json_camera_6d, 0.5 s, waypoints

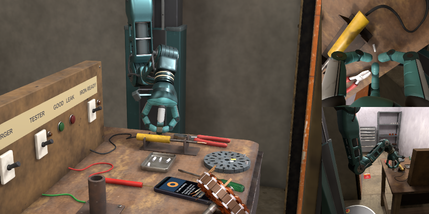R -7 81 1391, -10 97 22, -1 -22 98, 16, tips 0 -17 136, 14 8 137, -14 8 137. Camera 494, 0 -96 -28
{"arm": {"position": [-0.007, 0.081, 1.391], "rotation": [-0.995, -0.099, -0.030, -0.007, -0.221, 0.975], "gripper": 0.016, "thumb": [0.000, -0.017, 0.136], "index": [0.014, 0.008, 0.137], "middle": [-0.014, 0.008, 0.137]}}

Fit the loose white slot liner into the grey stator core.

{"arm": {"position": [-0.012, 0.091, 1.391], "rotation": [-0.984, -0.106, -0.146, -0.123, -0.201, 0.972], "gripper": 0.016, "thumb": [0.000, -0.017, 0.137], "index": [0.014, 0.008, 0.137], "middle": [-0.014, 0.008, 0.137]}}
